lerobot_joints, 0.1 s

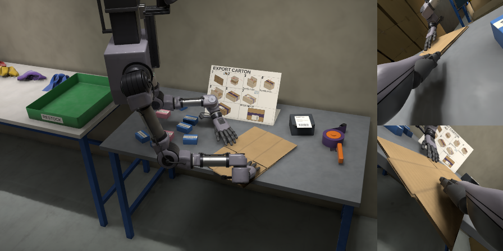R joints 12 7 75 58 -74 -81, 486 -174 752, 9 23 -97, 32 91 25, 30, tips 55 104 74, 30 143 97, 5 155 100, -20 145 98, -44 119 89. L joints -3 8 94 57 -73 -76, 404 166 753, 10 -23 -97, -35 90 -25, 31, tips 55 -104 74, 30 -144 96, 5 -155 100, -20 -145 97, -44 -122 85. Torso joints 510. Base. Camera 291 -1672 2043, -3 84 -54, 100 -1 -7
{"right_j1.pos": 12.5, "right_j2.pos": 7.2, "right_j3.pos": 75.0, "right_j4.pos": 57.8, "right_j5.pos": -74.5, "right_j6.pos": -81.4, "right_grip.pos": 31, "right_thumb_x.pos": 55.3, "right_thumb_y.pos": 103.9, "right_thumb_z.pos": 74.1, "right_index_x.pos": 30.3, "right_index_y.pos": 142.9, "right_index_z.pos": 96.9, "right_middle_x.pos": 5.0, "right_middle_y.pos": 155.0, "right_middle_z.pos": 100.0, "right_ring_x.pos": -20.1, "right_ring_y.pos": 144.7, "right_ring_z.pos": 97.7, "right_little_x.pos": -43.6, "right_little_y.pos": 119.2, "right_little_z.pos": 89.1, "left_j1.pos": -3.3, "left_j2.pos": 7.6, "left_j3.pos": 93.9, "left_j4.pos": 56.6, "left_j5.pos": -73.3, "left_j6.pos": -76.0, "left_grip.pos": 32, "left_thumb_x.pos": 55.4, "left_thumb_y.pos": -103.7, "left_thumb_z.pos": 74.1, "left_index_x.pos": 30.4, "left_index_y.pos": -143.8, "left_index_z.pos": 96.4, "left_middle_x.pos": 5.0, "left_middle_y.pos": -154.8, "left_middle_z.pos": 99.7, "left_ring_x.pos": -20.1, "left_ring_y.pos": -144.9, "left_ring_z.pos": 97.1, "left_little_x.pos": -44.2, "left_little_y.pos": -121.6, "left_little_z.pos": 85.1, "t1.pos": 510.1, "forward.pos": 0.0, "left.pos": 0.0, "turn_left.pos": 0.0}

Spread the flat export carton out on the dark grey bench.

{"right_j1.pos": 13.9, "right_j2.pos": 4.6, "right_j3.pos": 73.2, "right_j4.pos": 52.5, "right_j5.pos": -74.1, "right_j6.pos": -79.4, "right_grip.pos": 16, "right_thumb_x.pos": 55.3, "right_thumb_y.pos": 103.9, "right_thumb_z.pos": 74.2, "right_index_x.pos": 29.6, "right_index_y.pos": 141.6, "right_index_z.pos": 99.2, "right_middle_x.pos": 5.0, "right_middle_y.pos": 147.0, "right_middle_z.pos": 108.7, "right_ring_x.pos": -19.3, "right_ring_y.pos": 141.2, "right_ring_z.pos": 101.6, "right_little_x.pos": -44.5, "right_little_y.pos": 121.9, "right_little_z.pos": 85.4, "left_j1.pos": -7.7, "left_j2.pos": 5.3, "left_j3.pos": 98.1, "left_j4.pos": 52.3, "left_j5.pos": -74.6, "left_j6.pos": -75.9, "left_grip.pos": 15, "left_thumb_x.pos": 55.4, "left_thumb_y.pos": -103.7, "left_thumb_z.pos": 74.1, "left_index_x.pos": 29.5, "left_index_y.pos": -140.0, "left_index_z.pos": 100.8, "left_middle_x.pos": 5.0, "left_middle_y.pos": -146.3, "left_middle_z.pos": 109.3, "left_ring_x.pos": -19.3, "left_ring_y.pos": -141.2, "left_ring_z.pos": 101.3, "left_little_x.pos": -44.4, "left_little_y.pos": -121.6, "left_little_z.pos": 85.0, "t1.pos": 509.1, "forward.pos": 0.0, "left.pos": 0.0, "turn_left.pos": 0.0}
